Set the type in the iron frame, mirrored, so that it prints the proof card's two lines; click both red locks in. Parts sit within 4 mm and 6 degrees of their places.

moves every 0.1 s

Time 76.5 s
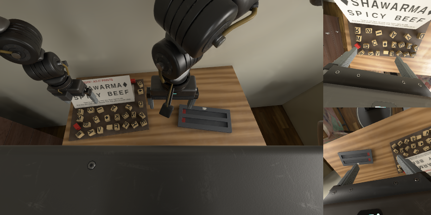C564 R505603302500600500400500500110e556511328 L412634323500600500600500500110e376516309 E500564

hold
E509495
E533483
E567466
E602449
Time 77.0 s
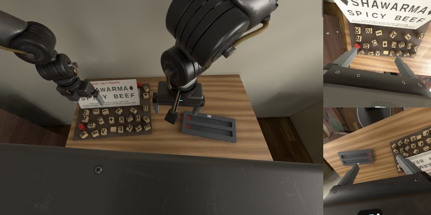C561 R512604301500600500401500510110e565512320 L421635331500600500599500490110e384517320 E506561

E628437
E639431
E633434
E612444
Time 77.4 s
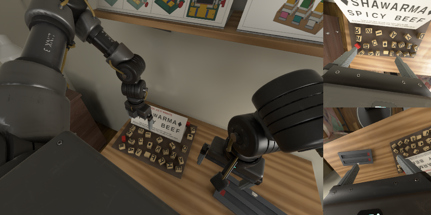C546 R544608281500600500420500560110e599516271 L481639353500600500581500441110e443521363 E537546

E577461
hold
hold
hold
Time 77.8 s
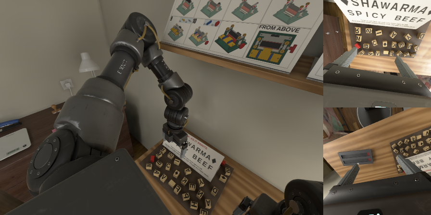C538 R555611266500600500438500578110e606519242 L513642352500600500562500422110e479524372 E552538

hold
hold
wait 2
B497500498
B488500492
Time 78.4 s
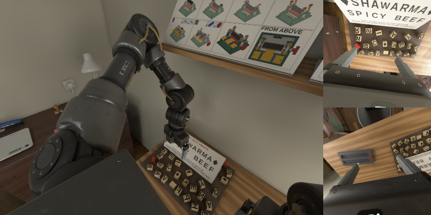C538 R555611266500600500438500579110e606519241 L513642352500600500562500421110e480524372 E552538

B476500484
B463501475
R496498495 L497497496 B453501468
L498497496 B444502462
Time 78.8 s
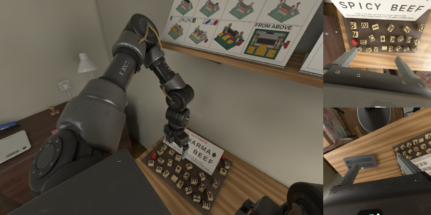C538 R555611265500600500438500579110e606519241 L513642352500600500562500421110e479524371 E552538

R499499497 B437502458
L500500500 B432503454
B430503453
B431503454
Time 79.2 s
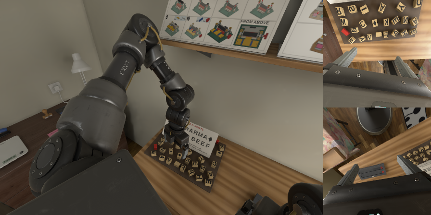C538 R555611265500600500438500579110e606519241 L513642352500600500562500421110e480524372 E552538

L500500500 B433503457
B439502460
B446502465
B456502471
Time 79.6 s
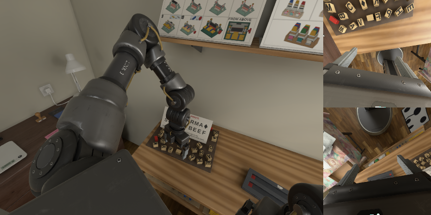C538 R555611266500600500438500579110e607519242 L514642352500600500562500421110e481524373 E552538

B467501478
B479501487
R501501503 L500501502
hold
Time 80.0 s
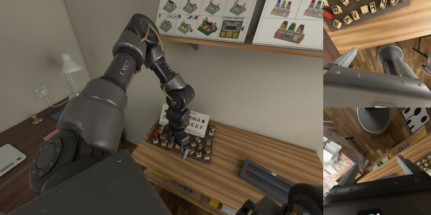C538 R555611266500600500438500579110e607519242 L514642352500600500562500421110e481524373 E552538

R502501503
hold
hold
hold
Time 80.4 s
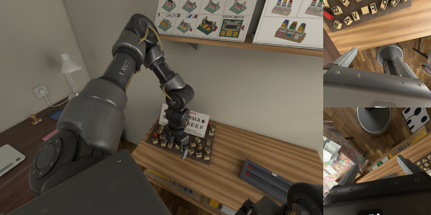C538 R555611265500600500438500579110e606519241 L513642352500600500562500421110e480524371 E552538

hold
hold
L501501501
hold
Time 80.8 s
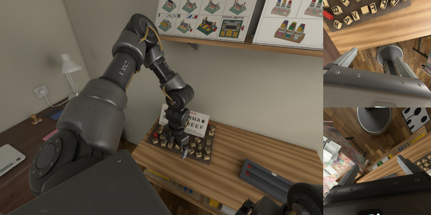C538 R555611266500600500438500579110e606519241 L513642352500600500562500421110e480524372 E552538

hold
B500500502
B500500508
B500500516
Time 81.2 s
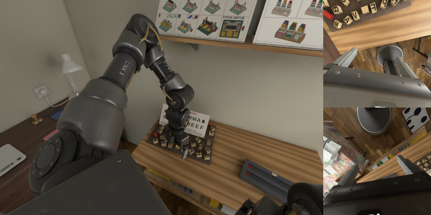C538 R555611266500600500438500579110e606519242 L513642352500600500562500421110e480524372 E552538

B500500526
L498500501 B500500534
B500500542
B500500548
